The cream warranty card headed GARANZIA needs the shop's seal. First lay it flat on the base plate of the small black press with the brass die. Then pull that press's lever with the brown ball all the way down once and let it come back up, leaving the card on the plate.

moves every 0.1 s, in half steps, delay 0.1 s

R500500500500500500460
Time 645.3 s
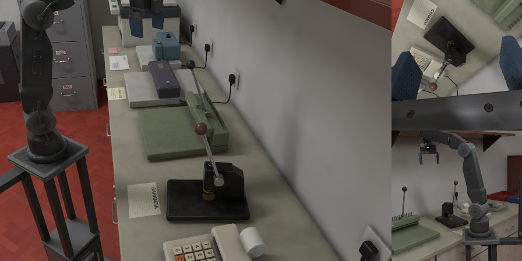C535 R465582499500600500550500587094

R499508496504496503460
R498520490511490506460
R495536481521484509500
R494550473533480511500
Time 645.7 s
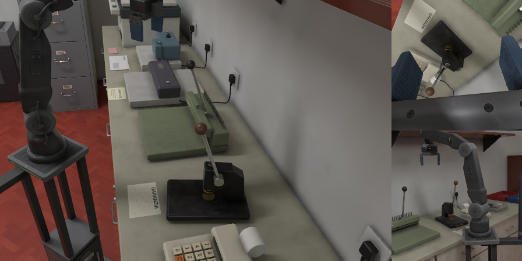C535 R465585497497600506546496589089

R493562467541480510460
R493568463547482507460
R496574461552486502468
R496576461555494496500
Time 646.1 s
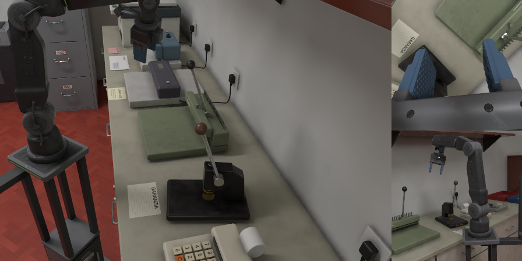C535 R464601489488590541533465588052

R496574461554504492500
R498574461553512486500
R502574460549520483500
R504572460543526480500
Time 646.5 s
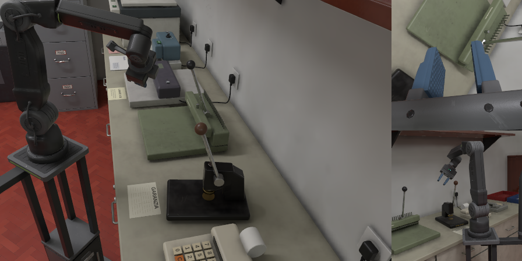C535 R463617480500568574534431564034

R504572460537532479500
R504572458534538479500
R504574458529542480500
R505576456523546481500
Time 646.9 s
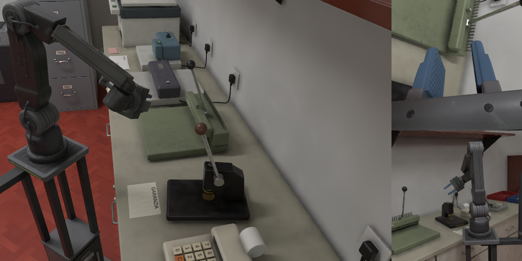C535 R464633471531544584535412533034

R505580454517550484500
R505584450510554487500
R504588448503554492500
R502594446496556497500
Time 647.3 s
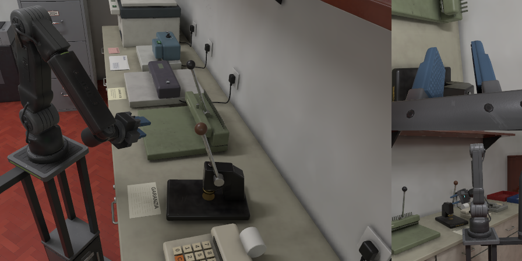C535 R465649462562532571534407513034

R501602441490554502500
R499608439482552509500
R498606443478544515500
R496598449475534517500
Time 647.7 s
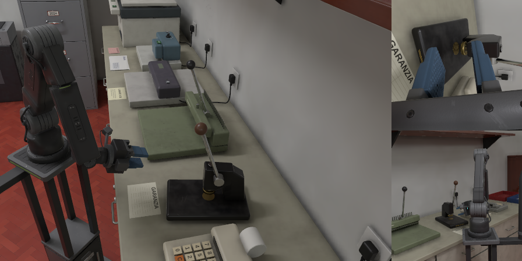C535 R465671449583540539541409506034

R496578459480524515500
R496554471484514514500
R498530484491508509500
R499512494
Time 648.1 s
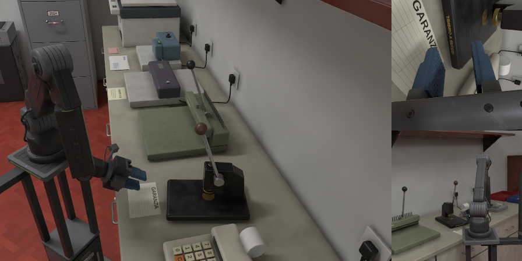C535 R464687441583553519551415511034

hold
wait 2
R504500501
R514510504
R525524508
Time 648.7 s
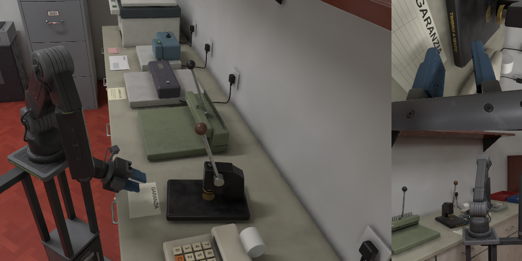C535 R465687441583553519552415511034

R537534510
R545540511
R537540510
R525536506
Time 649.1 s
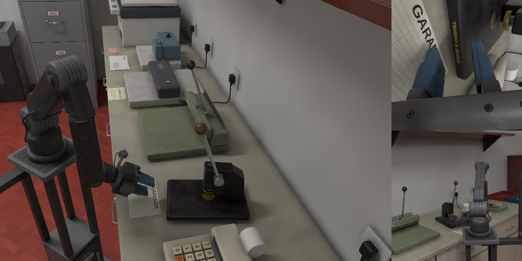C535 R472694443583553519552415511034

R514528502498500500500
R506520501
R502510500
R500506500
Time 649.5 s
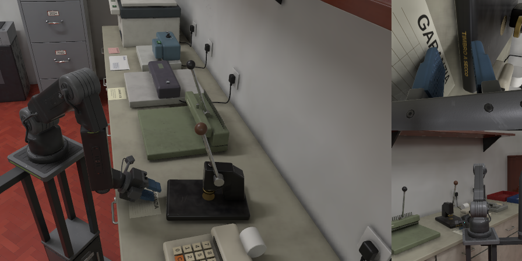C535 R476700444583553519551415512033

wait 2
R493504491
R485504478
R477504466
R473504462
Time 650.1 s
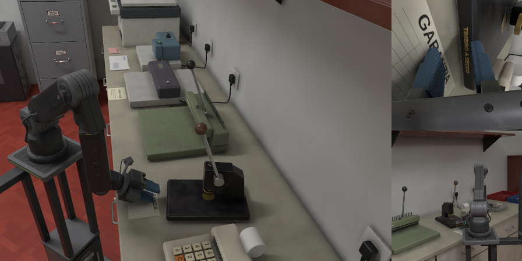C535 R475700442583552519551415512033

R470504459500500502500
R468504457
R468506457
R468506457
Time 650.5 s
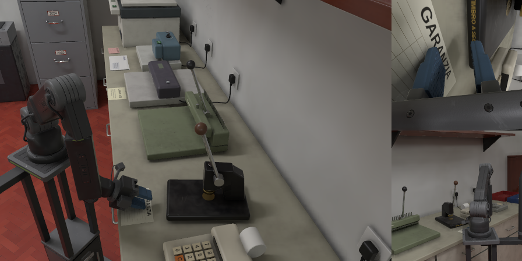C535 R469700434583552519551415512033

R468504455
R470504457
R473506464
R478504470
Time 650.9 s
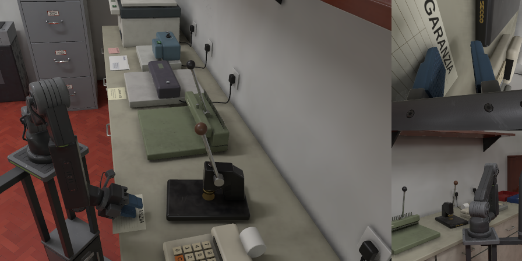C535 R462700424583552519551415512033

R489504482
R495504491
hold
hold
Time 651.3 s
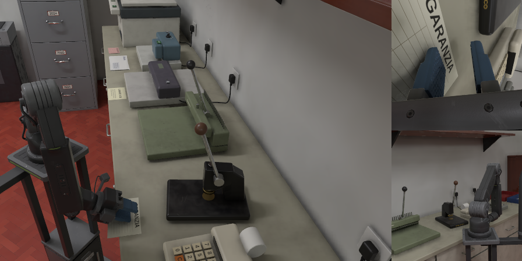C535 R460700421583552519551415512033

hold
R492488499500500500500
R480476497501500496500
R460476496504500486500
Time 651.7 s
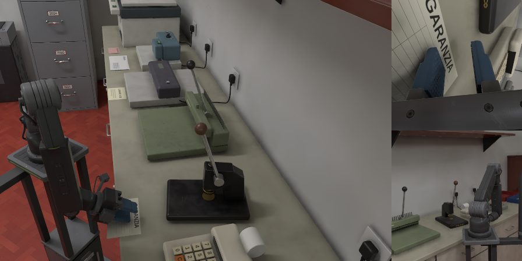C535 R458698421583552519551415512034

R444486494506502477500
R432494494506502471500
R428496493507502469500
R432502494507502467500
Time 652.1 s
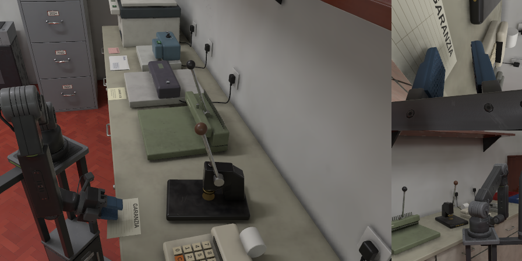C535 R446696420591536520535407508034

R442510493507500469500
R464524497506500473500
R486538500506500477500
R500538502505500481500
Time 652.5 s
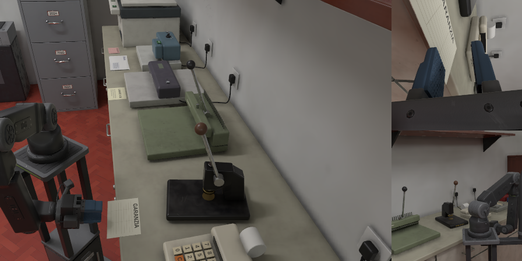C535 R435699419597514521513401503034

R504530501502502486500
R504518501
hold
hold
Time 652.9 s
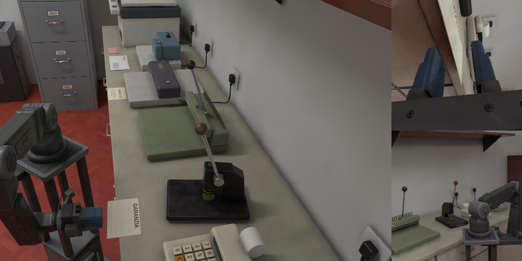C535 R436705419598505520505400501034

hold
R516500502
R531500507500500500484
R537500508
R531500507
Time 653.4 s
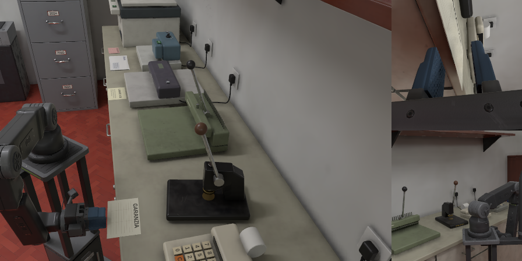C535 R439704419598505520505400501034

R518500503
R506500501
hold
R500500500500500500482
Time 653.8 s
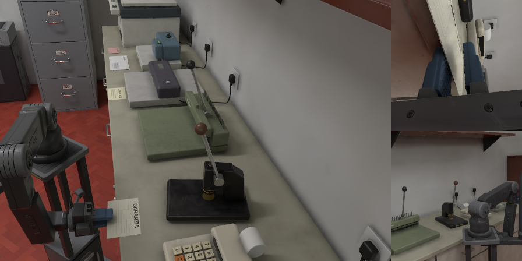C535 R444705420598505520505400501018

hold
hold
hold
hold
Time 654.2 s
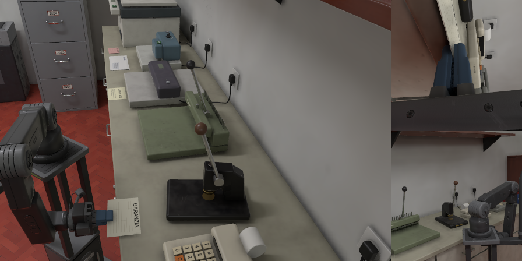C535 R444705420598505520505400501001

hold
R502480500500500502500
R506456503499502506500
R517438509500504510500
R532428517500506512500
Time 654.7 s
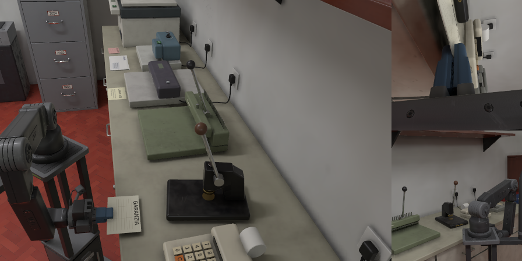C535 R444700420598507519507400502001

R550428528498506512500
R566438534498506514500
R577454540498506514500
R585468543498508514500
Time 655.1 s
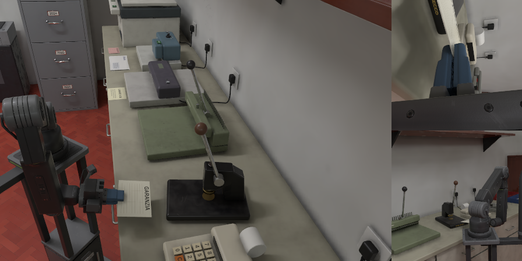C535 R455685426597517515517402502001

R589484544498508514500
R589496540498506514500
R586510535498506514500
R577518528498506514500
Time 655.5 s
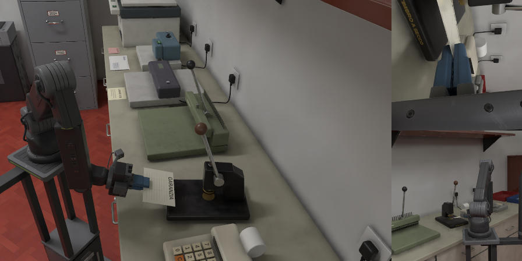C535 R473681435595528509528404502001

R556524518498506512500
R537522508499504510500
R518514503499502506500
hold
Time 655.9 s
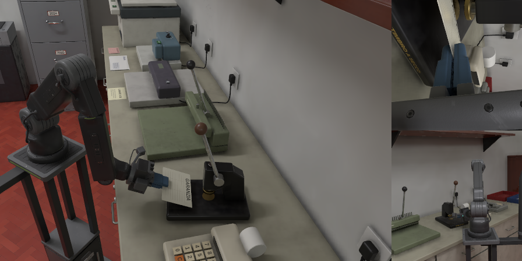C535 R486685439593537505537407502001

R500502500
hold
R502502500
R516506500
R532510501
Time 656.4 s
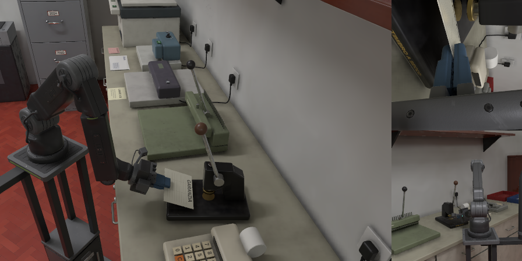C535 R487686439593537505537407502001

R544512503
R548512503
R546512503
R542510502
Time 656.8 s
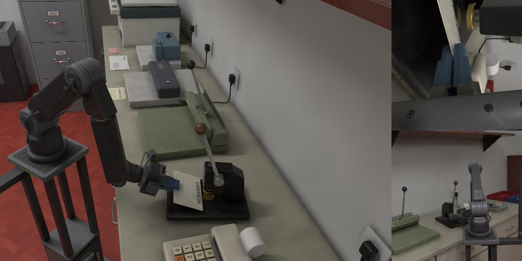C535 R497689440593537505537407502001

R536506501
R530504502
R526504502
R522502501500500500540
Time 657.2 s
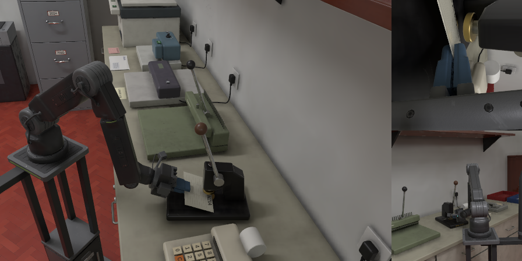C535 R504690440593537505537407502001

R514500500500500500540
R504500501500500500540
R500500500500500500539
hold
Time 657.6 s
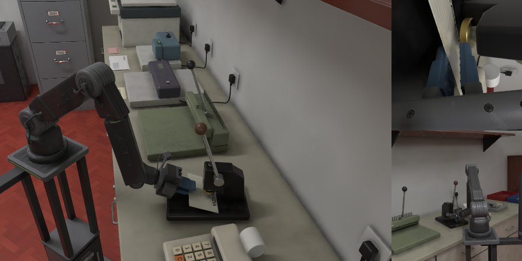C535 R507690441593537505537407502020

hold
hold
hold
hold
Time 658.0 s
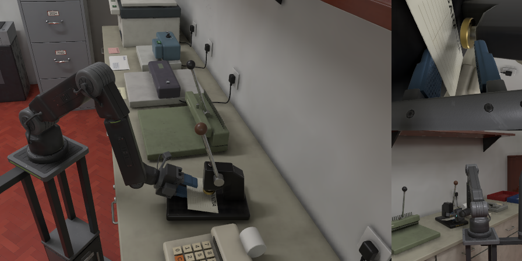C535 R507690441593537505537407502041

hold
hold
hold
R498502500499500510500
R494502499499500520500
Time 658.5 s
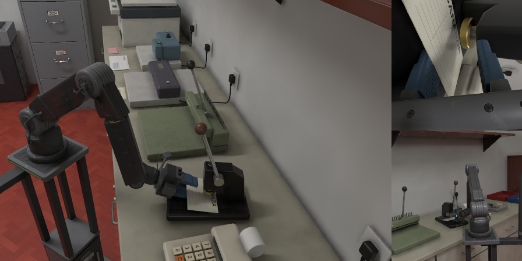C535 R507691441592538505538408502046

R490502500500500526500
R484502500500500528500
R472494500496494524500
R462480500494486515500
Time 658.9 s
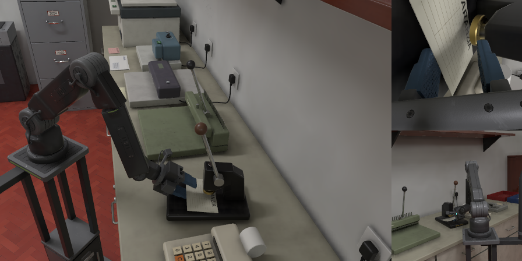C535 R503690441582557505556418504046

R468458499489472504500
R480436497484460496514
R489420492479456491500
R493410491475454490500
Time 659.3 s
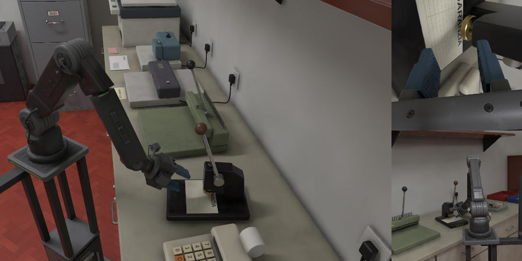C535 R498680440580558518553419524046

R498404490469456489500
R502402488465458491500
R506404487463462492500
R506404487460464494500
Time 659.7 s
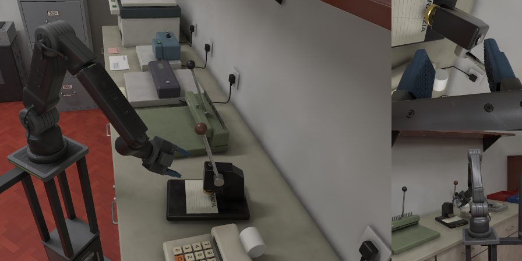C535 R497659437576558529535425557060

R508406487458466496500
R510408485456468497500
R512412486454472499500
R513416484453474501500
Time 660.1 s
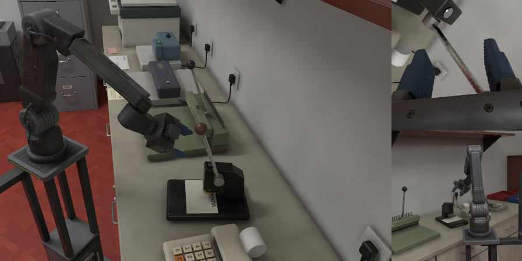C535 R499637434570566527513451586060

R514424486451476503500
R514430486451480505500
R514442488457484506500
R511458492463488507500
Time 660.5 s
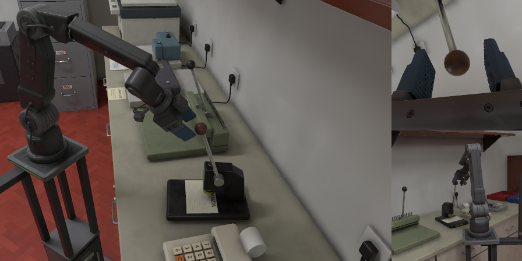C535 R502623431565575514501481598060

R509474495471492506500
R507484497481494503500
R502494498490496502500
hold
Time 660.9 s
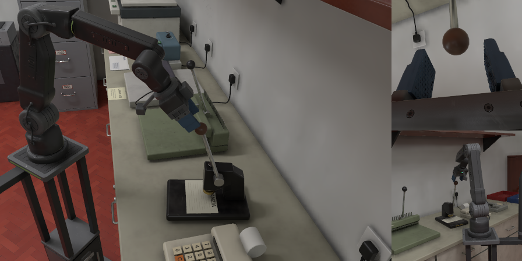C535 R504617430562579504495499600060

hold
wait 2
R510514500502500500490
R520528501
R528538500
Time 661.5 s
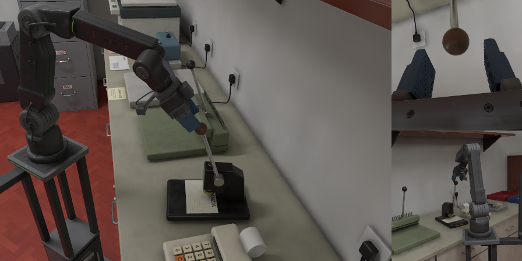C535 R505619430561579504495500600060

R532542501
R532542501
R530540502500500500490
R526532502
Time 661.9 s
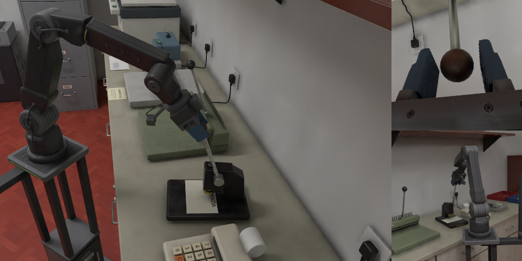C535 R512628430561579504495500600045

R518524503
R510512501
hold
hold
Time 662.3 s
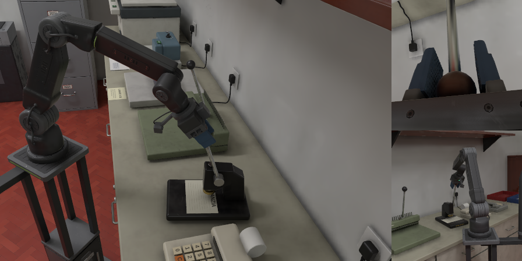C535 R515632431561579504494500600040

R500500500500502500460
hold
hold
hold
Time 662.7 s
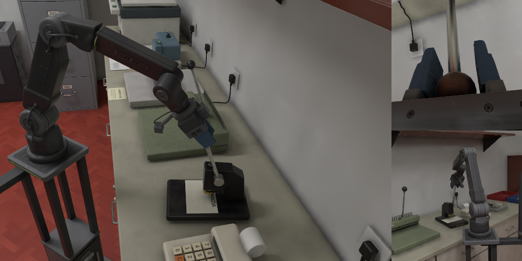C535 R515632431561579503495500600040

hold
hold
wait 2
R478510501499500506500
R454522499498500514500
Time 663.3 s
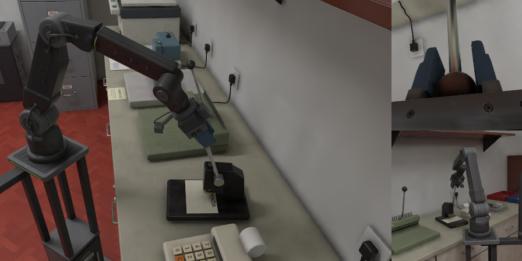C535 R515632431561579503495500600035

R432536498499500522500
R420548496498500528500
R415562497498500530500
R419570498499500532500
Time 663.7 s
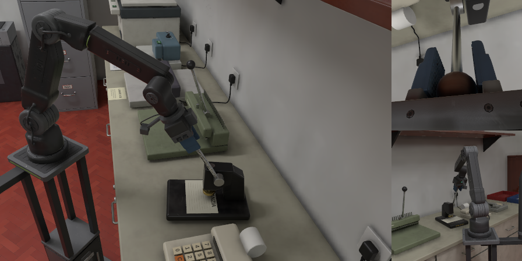C535 R502639430550587502495500600035

R426578497499500532500
R434582498499500532500
R446582498500500528500
R458578500498500526500
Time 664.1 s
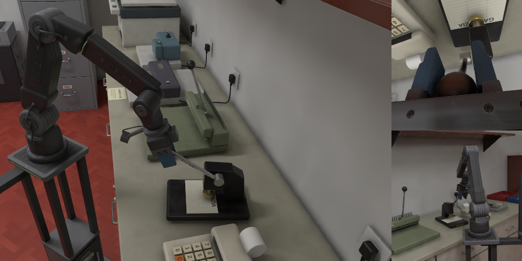C535 R486654429530596501495500600035

R468570499499500522500
R478560501499500520500
R484558500500500516500
R488556500500500512500
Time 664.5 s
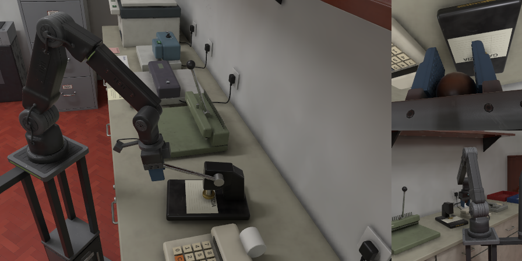C535 R478667429513599500495500600035

R492548501501500508500
R496542501
R498536502
hold
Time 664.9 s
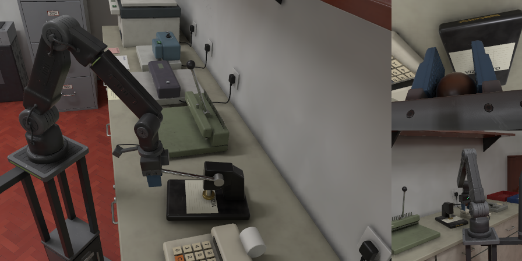C535 R477672429510599500495500600035

R500500500500500500500
hold
hold
hold
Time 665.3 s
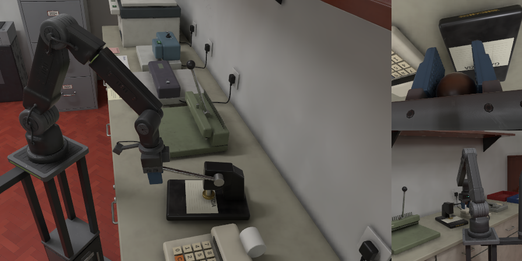C535 R478669429511599500495501600035

hold
R496518499
R496516499
R496514499
hold
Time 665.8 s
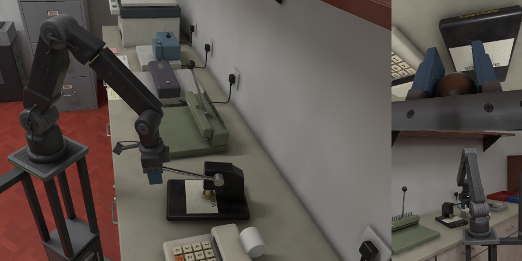C535 R478669429511599500495501600035

R496514501
R496514501
R498512502
hold
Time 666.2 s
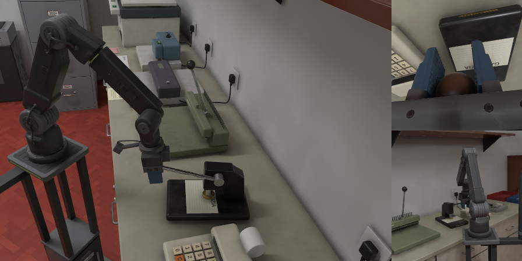C535 R478668429510599500495501600035

R498512502
R498512502
R502500502501500494500
R510482503502500488500
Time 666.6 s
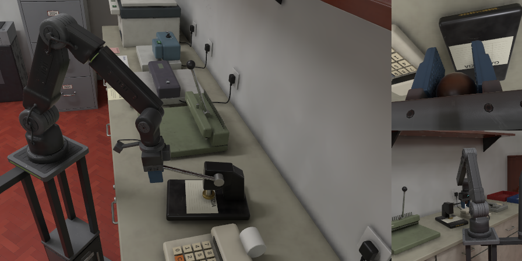C535 R479666429512599500495501600035

R524460504503500480500
R538436504504500474500
R554422504503500468500
R564416506501500466500
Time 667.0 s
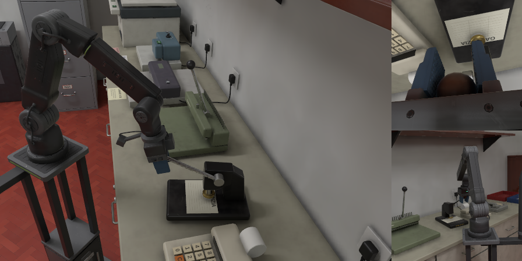C535 R485656429526597502495500600035

R574418505501500466500
R582424506501500466500
R584434507501500466500
R582444506501500468500
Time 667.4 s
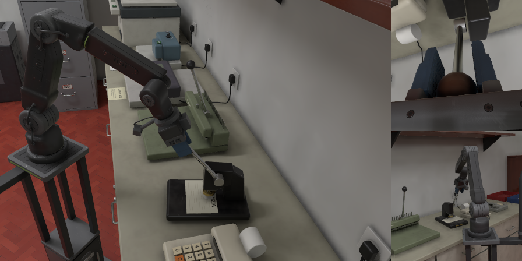C535 R501640430547588503495500600035

R566458504502500476500
R548472503501500482515
R528482502
hold
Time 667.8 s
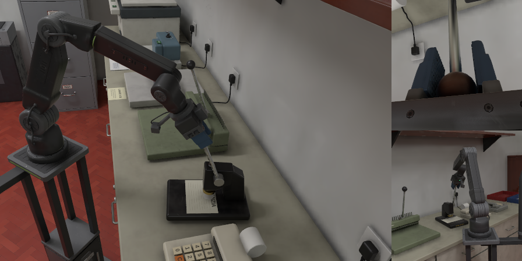C535 R514633431560580503495500600035

hold
hold
R502498500
hold
